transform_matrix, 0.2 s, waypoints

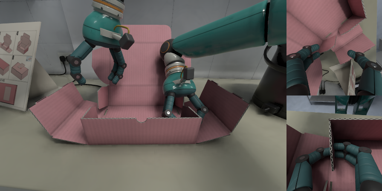R 403 -110 15, -71 -9 -70, -11 99 -2, 0, tips 0 -9 129, 12 5 129, -12 6 131. L 481 120 118, 4 32 -95, -74 64 19, 71, tips 0 43 142, 12 -45 145, -12 -45 145. Base. Head 0 27. Camera 199 0 214, 89 0 -46, 0 -100 0
right matrix: -0.697 -0.109 -0.708 0.403 -0.061 0.994 -0.093 -0.110 0.714 -0.022 -0.700 0.015; gripper: 0.000; thumb: 0.000 -0.009 0.129; index: 0.012 0.005 0.129; middle: -0.012 0.006 0.131
left matrix: -0.666 -0.745 0.037 0.481 -0.699 0.641 0.316 0.120 -0.259 0.185 -0.948 0.118; gripper: 0.071; thumb: 0.000 0.043 0.142; index: 0.012 -0.045 0.145; middle: -0.012 -0.045 0.145
base: 0.000 0.000 0.000
head: 0.001 0.480

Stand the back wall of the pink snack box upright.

right matrix: -0.691 -0.108 -0.715 0.403 -0.058 0.994 -0.094 -0.111 0.720 -0.024 -0.693 0.010; thumb: 0.000 0.007 0.115; index: 0.012 -0.011 0.117; middle: -0.012 -0.004 0.127
left matrix: -0.475 -0.880 -0.029 0.474 -0.817 0.428 0.386 0.120 -0.327 0.207 -0.922 0.120; gripper: 0.084; thumb: 0.000 0.050 0.146; index: 0.012 -0.049 0.147; middle: -0.012 -0.050 0.147
